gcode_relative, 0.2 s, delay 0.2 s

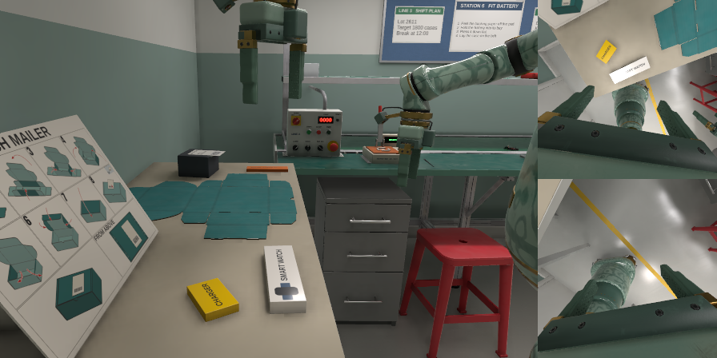R 366 -263 118, 0 9 -100, 7 -99 -9, 110. L 472 140 325, 0 0 -100, 0 -100 0, 110. Base. Camera 138 633 361, 55 -79 -28, -82 -57 1

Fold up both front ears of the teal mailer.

M100 (base) 23.7 -37.2 2.9
